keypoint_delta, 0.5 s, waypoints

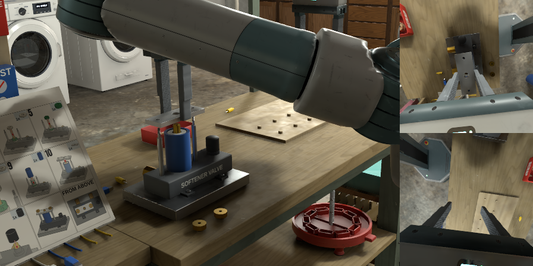R 288 298 1412, 0 100 0, -73 0 68, 90. L -67 341 1139, 0 100 0, 73 0 -68, 48. Base. Camera 538, -1 32 95, 100 4 0

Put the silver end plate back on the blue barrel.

R500500500 L500512500492501506507501492 B500500500
